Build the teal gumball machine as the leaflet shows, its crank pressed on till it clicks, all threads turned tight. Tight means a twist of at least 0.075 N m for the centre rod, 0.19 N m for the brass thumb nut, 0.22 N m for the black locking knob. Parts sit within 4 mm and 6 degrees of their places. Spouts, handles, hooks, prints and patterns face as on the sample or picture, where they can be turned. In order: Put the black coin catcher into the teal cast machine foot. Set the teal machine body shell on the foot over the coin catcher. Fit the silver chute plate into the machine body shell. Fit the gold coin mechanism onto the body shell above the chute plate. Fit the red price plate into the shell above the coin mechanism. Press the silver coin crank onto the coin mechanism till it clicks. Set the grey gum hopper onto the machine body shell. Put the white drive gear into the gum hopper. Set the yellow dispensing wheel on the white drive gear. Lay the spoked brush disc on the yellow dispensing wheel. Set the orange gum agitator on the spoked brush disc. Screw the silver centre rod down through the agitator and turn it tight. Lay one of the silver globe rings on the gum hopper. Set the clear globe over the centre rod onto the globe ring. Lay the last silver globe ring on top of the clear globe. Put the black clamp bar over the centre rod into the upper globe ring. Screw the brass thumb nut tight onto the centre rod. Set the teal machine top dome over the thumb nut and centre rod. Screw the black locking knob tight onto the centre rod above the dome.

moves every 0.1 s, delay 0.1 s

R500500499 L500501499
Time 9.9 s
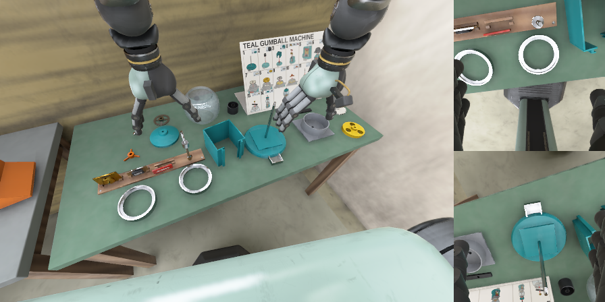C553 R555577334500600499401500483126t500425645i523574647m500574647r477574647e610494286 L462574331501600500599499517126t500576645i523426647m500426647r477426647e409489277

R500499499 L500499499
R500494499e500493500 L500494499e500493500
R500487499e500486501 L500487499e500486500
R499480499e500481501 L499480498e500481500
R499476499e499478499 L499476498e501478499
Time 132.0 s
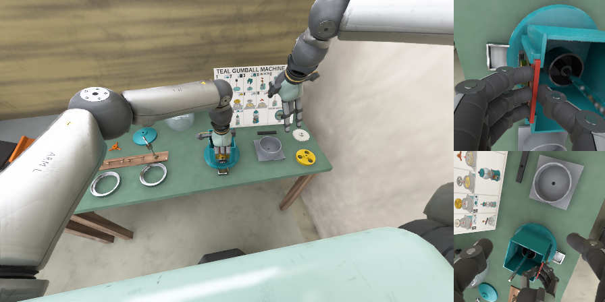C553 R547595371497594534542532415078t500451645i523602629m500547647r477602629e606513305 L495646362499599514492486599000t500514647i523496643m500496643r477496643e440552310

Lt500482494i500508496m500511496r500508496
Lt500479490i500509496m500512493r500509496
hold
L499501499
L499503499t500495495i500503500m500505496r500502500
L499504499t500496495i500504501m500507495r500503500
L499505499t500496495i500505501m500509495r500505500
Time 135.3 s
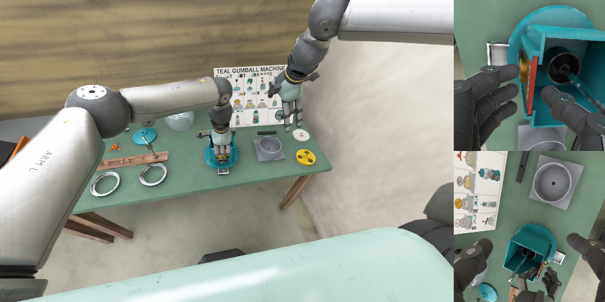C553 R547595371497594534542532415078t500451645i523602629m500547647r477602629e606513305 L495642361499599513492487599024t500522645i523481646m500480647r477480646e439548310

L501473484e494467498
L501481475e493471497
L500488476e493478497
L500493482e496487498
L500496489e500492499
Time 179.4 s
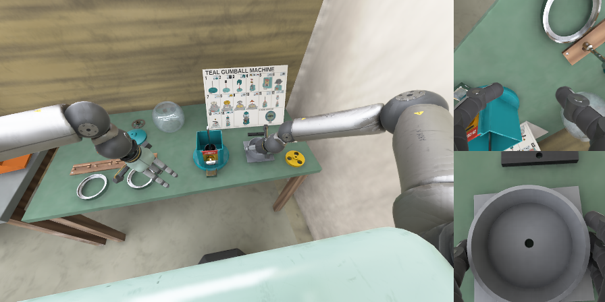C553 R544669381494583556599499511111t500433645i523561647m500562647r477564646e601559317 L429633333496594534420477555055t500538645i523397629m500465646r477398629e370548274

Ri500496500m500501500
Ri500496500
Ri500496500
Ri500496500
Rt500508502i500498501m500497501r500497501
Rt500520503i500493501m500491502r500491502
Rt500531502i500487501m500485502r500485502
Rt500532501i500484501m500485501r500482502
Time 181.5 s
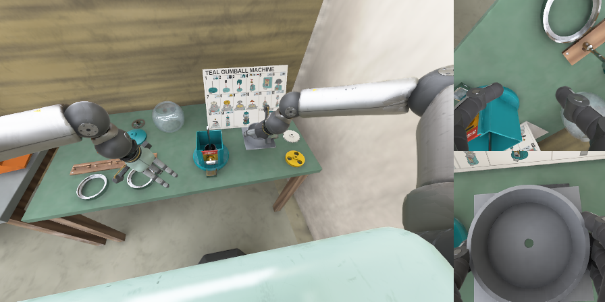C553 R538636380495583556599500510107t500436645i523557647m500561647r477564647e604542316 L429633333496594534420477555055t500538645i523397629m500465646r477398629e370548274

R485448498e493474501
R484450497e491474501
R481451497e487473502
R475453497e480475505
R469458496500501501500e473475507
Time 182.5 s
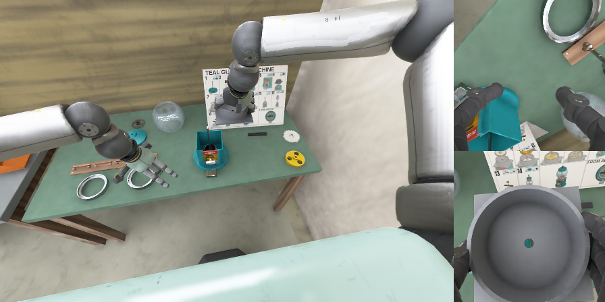C553 R503600377495583556600500508107t500436645i523557647m500561647r477564647e573518322 L429633333496594534420477555055t500538645i523397629m500465646r477398629e371548274

R452514493e450505508
R457520493
R464522494
R475518496500501501500
R484513497
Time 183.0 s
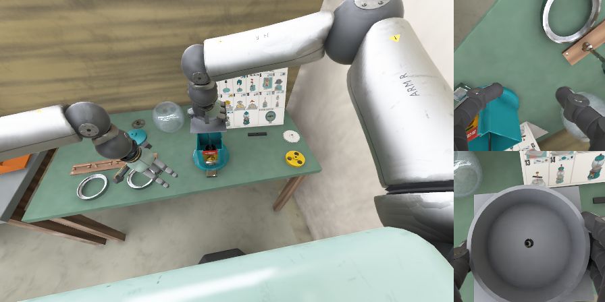C553 R481610374496583556600500508107t500436645i523557647m500561647r477564647e551524326 L429633333496594534420477555055t500538645i523397629m500465646r477398629e371548274

R493506498
R498501498
hold
hold
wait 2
R502499499
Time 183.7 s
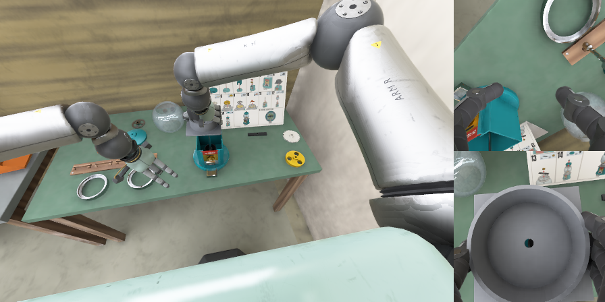C553 R479612374495583556600500508107t500436645i523557647m500561647r477564647e549525326 L429633333496594534420477555055t500538645i523397629m500465646r477398629e371548274

hold
hold
hold
R504501499500500499500
R506502499
R504501499500500499500
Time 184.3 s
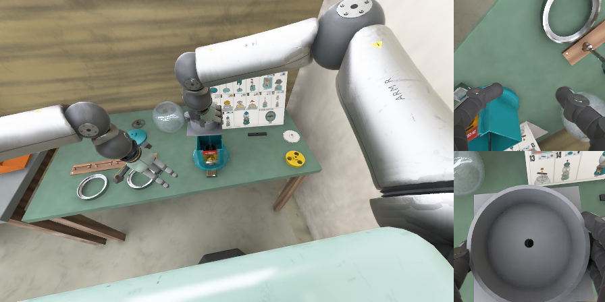C553 R480612374496583556600499508107t500436645i523557647m500561647r477564647e550525326 L429633333496594534420477555055t500538645i523397629m500465646r477398629e371548274

hold
hold
hold
R504501499501499500500
R507503499
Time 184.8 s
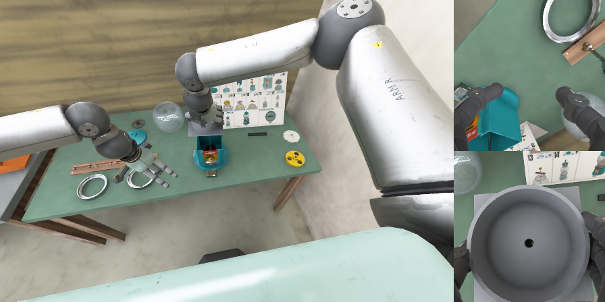C553 R481612375497583556600499508107t500436645i523557647m500561647r477564647e550525326 L429633333496594534420477555055t500538645i523397629m500465646r477398629e371548274

hold
R502500499501500500500
hold
hold
R501500499
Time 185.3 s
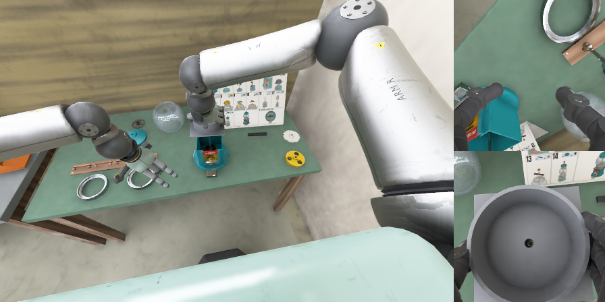C553 R482613375496582557600499509107t500436645i523557647m500561647r477564647e551525326 L429633333496594534420477555055t500538645i523397629m500465646r477398629e371548274

R502502499
R501504499
R501504499
R501504499
R501504498
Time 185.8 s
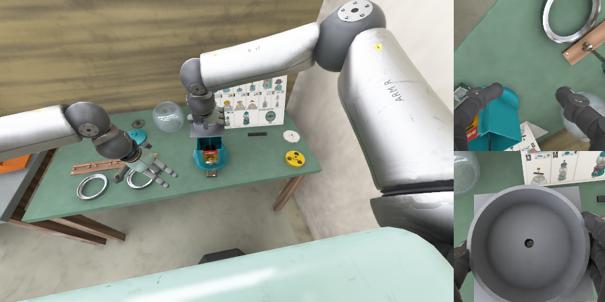C553 R482615375496582557600498508107t500436645i523557647m500561647r477564647e551526326 L429633333496594534420477555055t500538645i523397629m500465646r477398629e371548274

R501504498
R500505498
R500505499
R500504499
R501503499
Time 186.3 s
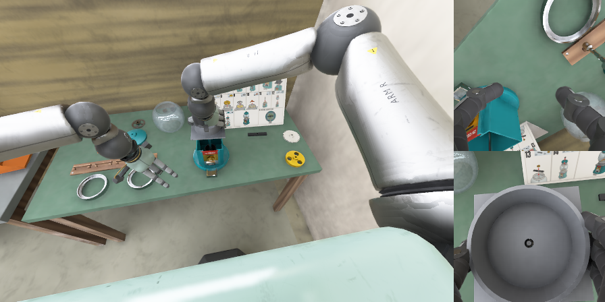C553 R482618375496582557600498508107t500436645i523557647m500561647r477564647e550528327 L429633333496594534420477555055t500538645i523397629m500465646r477398629e371548274

R501502499
hold
hold
R500499498
R500500498
R501505499
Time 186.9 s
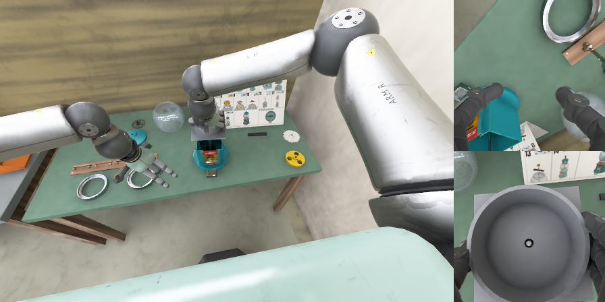C553 R482619375496582557600499508107t500436645i523557647m500561647r477564647e550528327 L429633333496594534420477555055t500538645i523397629m500465646r477398629e371548274

R501512499
R501519499
R501523498
R500523498
R501522499
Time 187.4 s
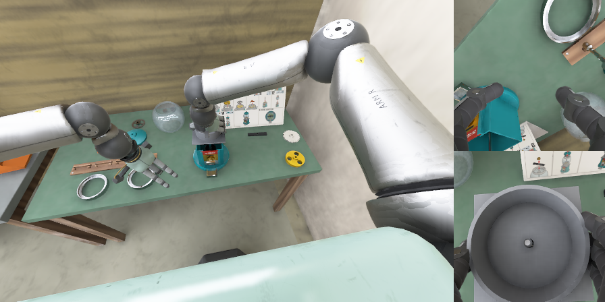C553 R482628374496582557600499509107t500436645i523557647m500561647r477564647e549535328 L429633333496594534420477555055t500538645i523397629m500465646r477398629e371548274

R501519499
R501514498
R501506499
R501502499
hold
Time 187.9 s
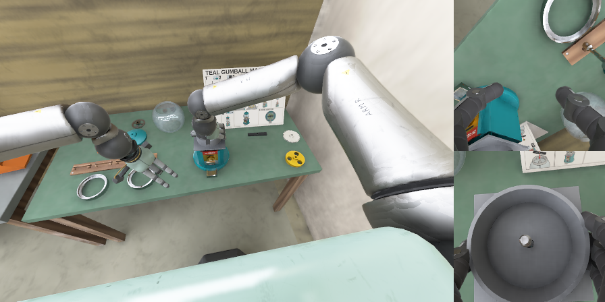C553 R482635375496582557600498509107t500436645i523557647m500561647r477564647e548539328 L429633333496594534420477555055t500538645i523397629m500465646r477398629e371548274

Rt500529501m500483502r500479502
hold
R500501499
R500503499
R501505499
R501505499
R501505499
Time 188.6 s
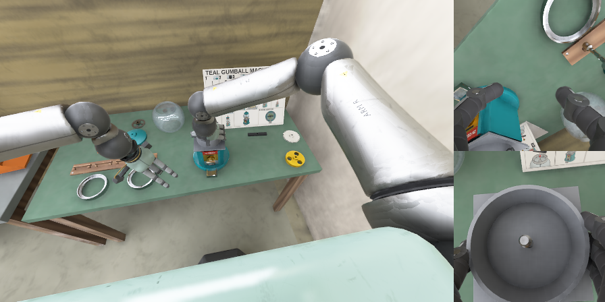C553 R482637375496582557600499509107t500436645i523557647m500561647r477563647e548540329 L429633333496594534420477555055t500538645i523397629m500465646r477398629e371548274

R500504499
R500504499
R500505498
hold
R501499499
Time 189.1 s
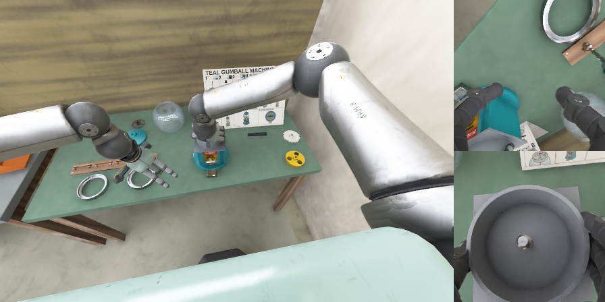C553 R482639375497582557600498509107t500436645i523557647m500560647r477563647e547541329 L429633333496594534420477555055t500538645i523397629m500465646r477398629e371548274

hold
hold
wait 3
R501500498
R501501498
hold
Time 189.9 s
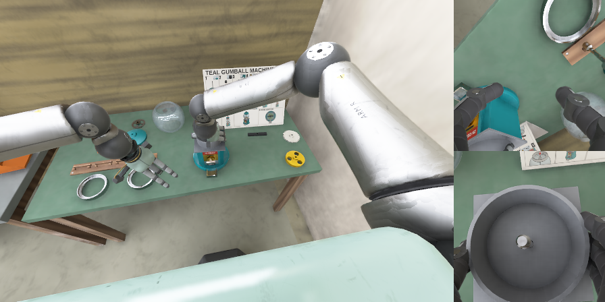C553 R482639375496582557600498509107t500435645i523557647m500560647r477563647e547541329 L429633333496594534420477555055t500538645i523397629m500465646r477398629e371548274

hold
R501502499t500515502i500492500m500492501r500490501
Rt500499500i500500501m500500501r500501500
R501499500500500501500i500501500m500501500
R500496500
R500490500t500499500i500501500m500501500r500502500
R501484499r500502500
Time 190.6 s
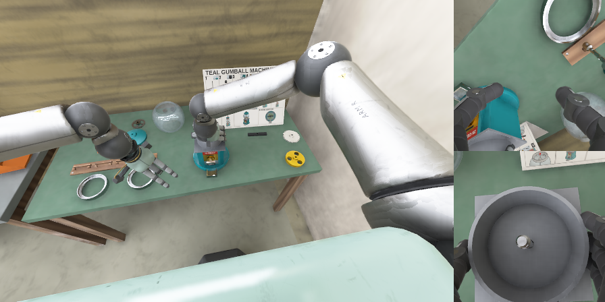C553 R482637375496582557600499509112t500433644i523559647m500563647r477565647e548540329 L429633333496594534420477555055t500538645i523397629m500465646r477398629e371548274

R501476499t500495500i500505500m500505500r500505500
R501469499t500493500i500511500m500508500r500508500
R500467499t500493500m500509499r500508499
R500470499i500509500m500505500r500504500
R501476500m500502500
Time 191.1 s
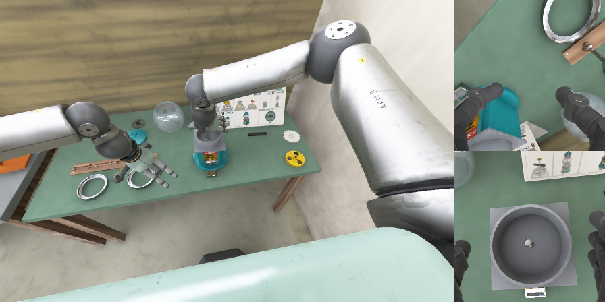C553 R482621375496582557600499509126t500426644i523571647m500572647r477574646e551531328 L429633333496594534420477555055t500538645i523397629m500465646r477398629e371548274

R501483500t500500501i500502500r500499501
R501492499
hold
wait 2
Ri500505498r500505498
Rt500499500i500514493m500501500r500514493
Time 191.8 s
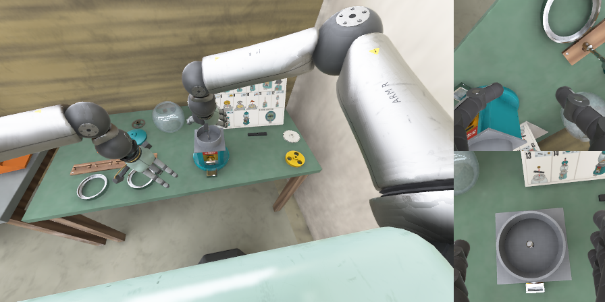C553 R482617375496582557600499509126t500425645i523573647m500573647r477574647e551528327 L429633333496594534420477555055t500538645i523397629m500465646r477398629e371548274

Ri500519490r500519491
Ri500520489r500518490
Ri500515491r500513491
Ri500512491r500508494
Ri500507494r500507494
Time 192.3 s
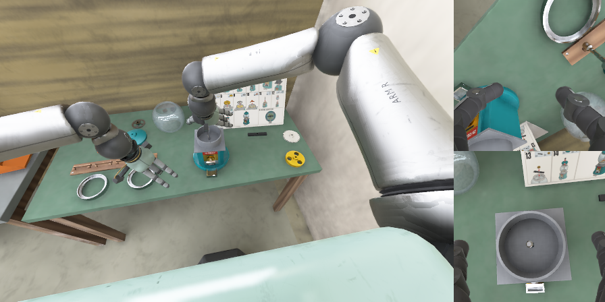C553 R482617375496582557600499509126t500424645i523598633m500574647r477594637e551528327 L429633333496594534420477555055t500538645i523397629m500465646r477398629e371548274

Rr500506495
R502500499t500502500m500498500r500507494 L500500498
R509500502498502500500t500505500m500495500r500506495e501499500 L498500491498500500500e498494497
R520500505496504500500t500508500m500492500 L495500482495500500500e497487495
R532500509493507501500t500510500m500490500 L492500471492499499500e495481491
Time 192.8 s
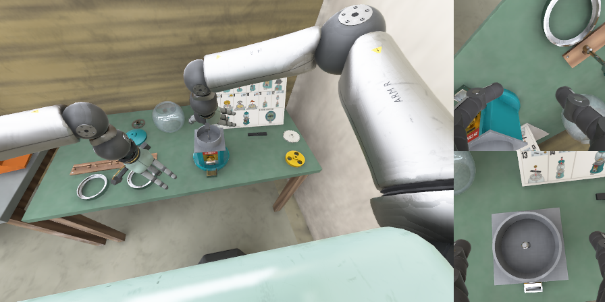C553 R487616376498584554600499505122t500429646i523601631m500569647r477602630e554527327 L427633329496595531420479556055t500538645i523397629m500465646r477398629e370545272

R542500512491509501500t500510499m500490499 L490500463490499498500e491484484
R549500514490510501500t500509499m500489499 L487500457488499498500e491484481
R550500514489511501500t500507499m500489499 L485500454487499499500e490489480
R548499514489510500500t500506500m500489500 L486499456488499499500e491493480
R544500513491509500500t500506500m500489500 L488500461489499499500e492492482
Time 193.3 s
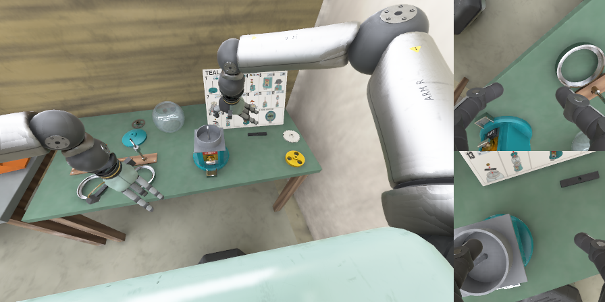C553 R512616383505593537599500486093t500441645i523601631m500552646r477602629e570528326 L420633306499599510418493557055t500538645i523397629m500465646r477398629e364538261

R534501509493507500500t500507500m500489501 L491500471491499499500e496494488
R522500506495505500500t500508500m500488500 L495500481494499499500
R511500503t500509500m500488500 L497501489
R503500500500501500500t500509500m500488500 L499501496499500500500
Rt500509500m500489500
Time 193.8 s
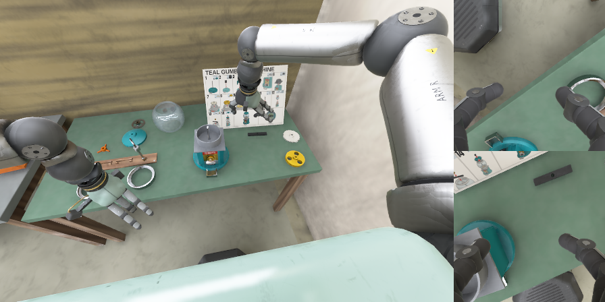C553 R523616386507595529598499478067t500451645i523601631m500536647r477602629e575528325 L417632297500600500417500556055t500538645i523397629m500465646r477398629e362536256

Rt500509500m500495500
Rt500509500m500495500
Rt500509500
R500501499t500510500
Rt500504500
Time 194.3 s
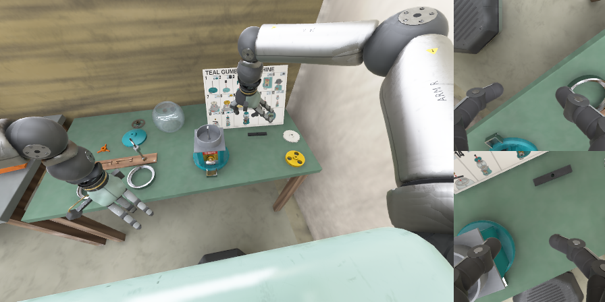C553 R523616386507595529598499478048t500463645i523601631m500528647r477602629e575528325 L417632297500600500417500556055t500538645i523397629m500465646r477398629e362536257

R500501499t500507499i500500499m500489498r500499501
Rt500502500i500502498m500499500r500500499
Rt500505500i500502498m500501500
Rt500504500i500503498m500505501
Ri500504496r500504496 B503501497
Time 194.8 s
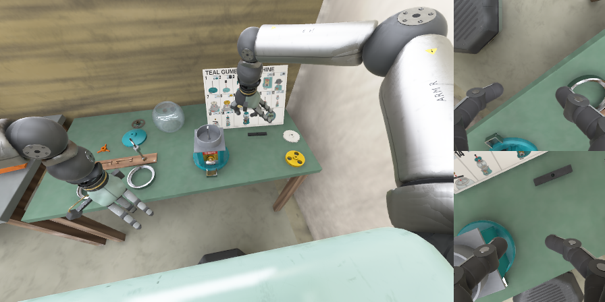C553 R522616386507595529598499478040t500469645i523600632m500526646r477599632e574528325 L417632297500600500417500556055t500538645i523397629m500465646r477398629e362536257

Ri500503497r500504496 B510505489
Rr500504496 B520509478
Rr500504496 B531513466
Rr500504496 B540516458
Rr500504496 B546519451
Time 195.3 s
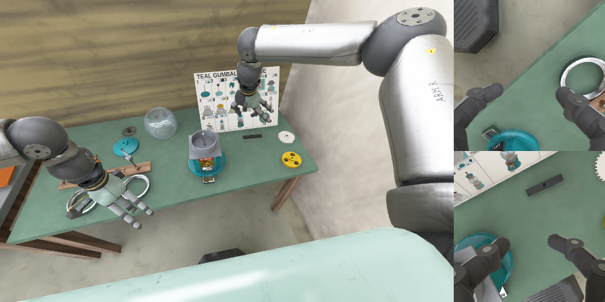C552 R522616387507595529598499478039t500470645i523603629m500527647r477599632e574528326 L417632297500600501417500556055t500538645i523397629m500465646r477398629e362536257

B548520448
B549520447
B546519450
Rr500504496 B541517456
B534514462
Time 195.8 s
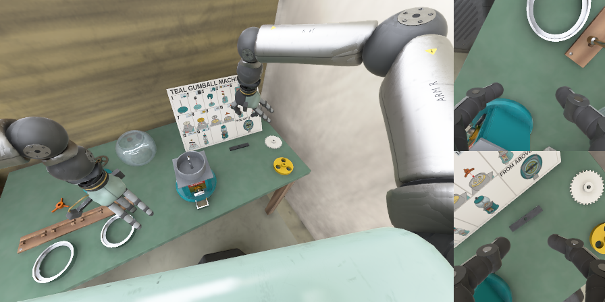C553 R523617386507595529598499478039t500470645i523603629m500527647r477599633e575528325 L417632297500600500417500556055t500538645i523397629m500465646r477398629e362536256

B526511471
Rr500504496 B515507483
hold
hold
Rr500504496
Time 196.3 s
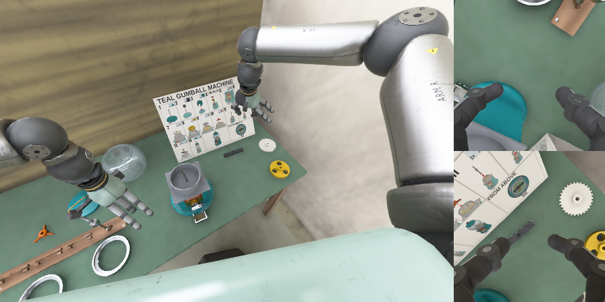C553 R523616386507595529598499478039t500470645i523603629m500527647r477598633e575528325 L417632297500600500417500556055t500538645i523397629m500465646r477398629e362536256

hold
hold
hold
Rr500504496
hold
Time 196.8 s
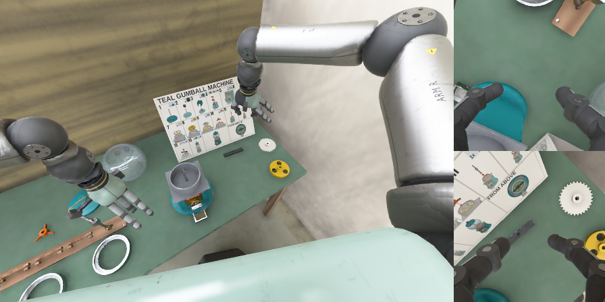C553 R522616386507595529598499478039t500470645i523603629m500527647r477598633e574528325 L417632297500600500417500556055t500538645i523397629m500465646r477398629e362536257

hold
hold
R506508501499501501500r500506494
R513516503498503501500
R520526506496505501500
R525533508494505502500r500504496
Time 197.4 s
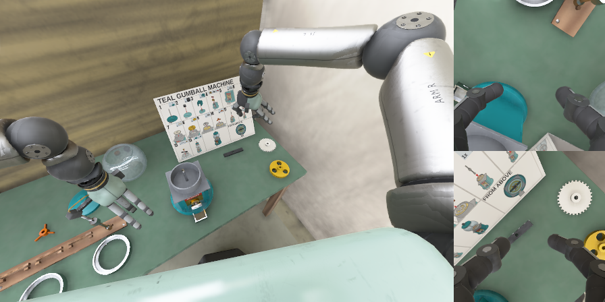C553 R526621387507596527597500475039t500470645i523603629m500527647r477599632e576532326 L417632297500600500417500556055t500538645i523397629m500465646r477398629e362536257

R530539508494506503500
R531540509494507503500
R533542509493507503500
R533542509494507503500
R532542509494507503500r500504496
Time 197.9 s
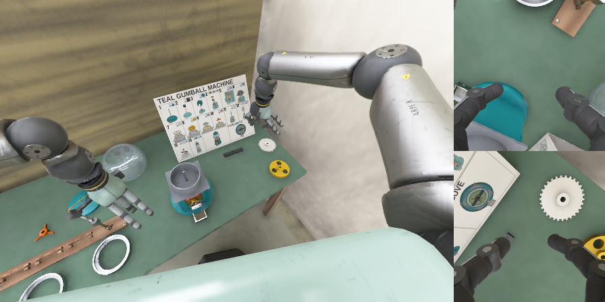C553 R542643392504599513593501463039t500470645i523603629m500527647r477598633e578546327 L417632297500600500417500556055t500538645i523397629m500465646r477398629e362536257

R531541509494507502500
R530540508494507502500
R527536507494506502500
R521527506496505502500r500504496
R513517504498503501500
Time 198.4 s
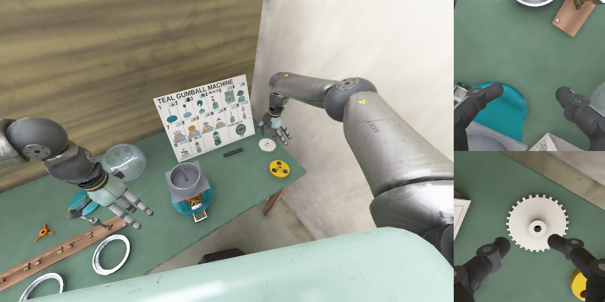C553 R558663397501600501588500452039t500470645i523603629m500527647r477598633e566563328 L417632297500600500417500556055t500538645i523397629m500465646r477398629e362536256

R507508501
R502502500
Rr500504496
hold
R499501498
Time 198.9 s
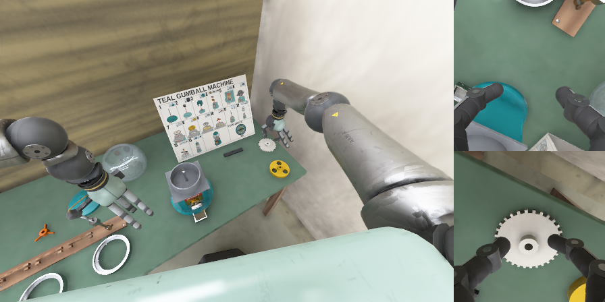C553 R561666398500600500587500451039t500470645i523603629m500527647r477598633e562567328 L417632297500600500417500556055t500538645i523397629m500465646r477398629e362536257

R496504492
R492507487r500504496
R493511488
R496514492
R498510496
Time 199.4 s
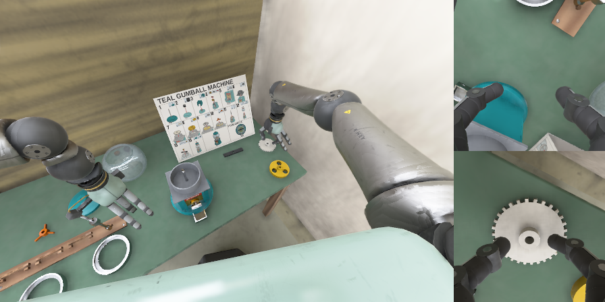C553 R558670394500600500587500451039t500470645i523603629m500527647r477597634e567567327 L417632297500600500417500556055t500538645i523397629m500465646r477398629e362536257

hold
Rr500504496
hold
R501501499
R501502498
R500504498r500504497
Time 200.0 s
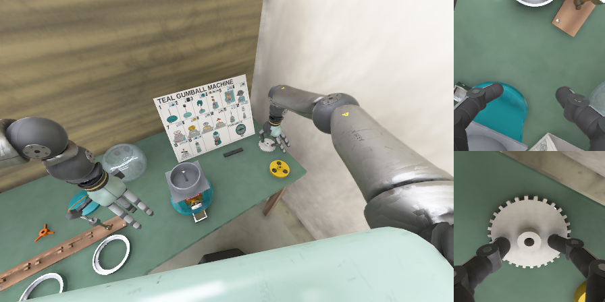C553 R557672394500600500587500451039t500470645i523603629m500527647r477597634e567567327 L417632297500600500417500556055t500538645i523397629m500465646r477398629e362536257

R500505498
R500500499
Rr500504496
hold
Rr500504497
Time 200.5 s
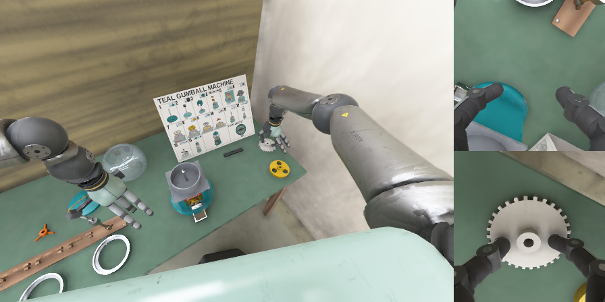C553 R557673393500600500587500451039t500470645i523603629m500527647r477600632e567567327 L417632297500600500417500556055t500538645i523397629m500465646r477398629e362536257

hold
hold
Rt500501500m500499500
Rt500505500m500495500
hold
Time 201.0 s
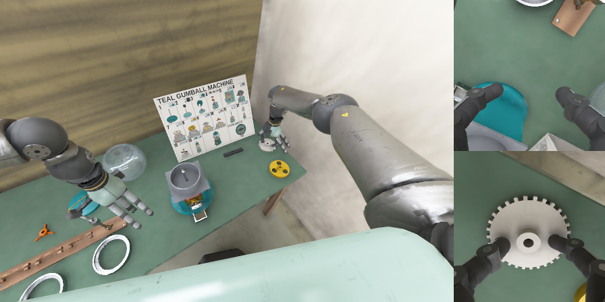C553 R557673393500600500587500451039t500471645i523603629m500527647r477603629e567568327 L417632297500600500417500556055t500538645i523397629m500465646r477398629e362536257

Rt500505500m500495500
Rt500505500m500495500
Rt500505500m500495500
Rt500505500m500495500
Rt500505500m500495500
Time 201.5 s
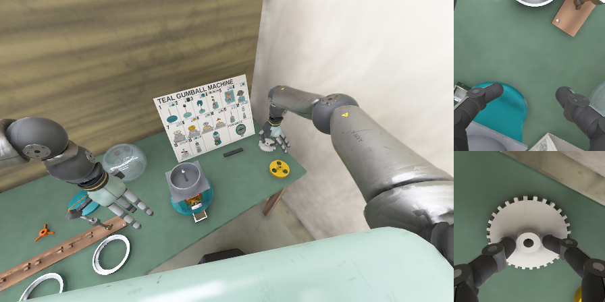C553 R557673393500600500587500451024t500478645i523603629m500520647r477603629e567568327 L417632297500600500417500556055t500538645i523397629m500465646r477398629e362536257

R501501498t500501499m500498499r500499501
Rt500505498i500497502m500492497r500497502
R501502499t500509497i500494505m500486495r500494505
Rt500511496i500494505m500484494r500494505
R500502499i500494505r500494505
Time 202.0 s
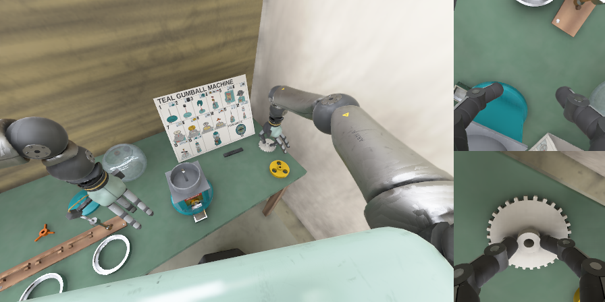C553 R558673393500600500587500451021t500479645i523599632m500518646r477599632e567568327 L417632297500600500417500556055t500538645i523397629m500465646r477398629e362536257

Rt500509497i500494505m500486495r500494505
Rt500510497i500493505m500485495r500493505
Ri500493504m500484494r500493504
Ri500493504r500493504
Ri500493504r500493504
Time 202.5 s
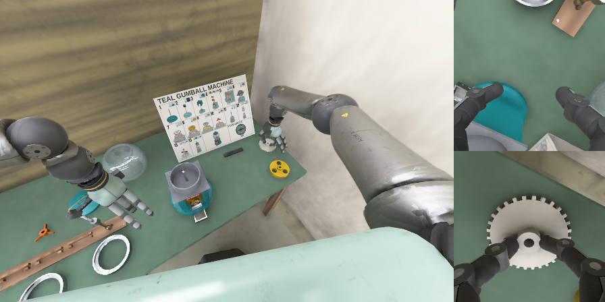C553 R558673394500600500587500451020t500480644i523589639m500518646r477589639e567568327 L417632297500600500417500556055t500538645i523397629m500465646r477398629e362536257

Ri500493504r500493504
Ri500493504r500493504
Ri500494503r500493504
R500500499i500495503
R500499499
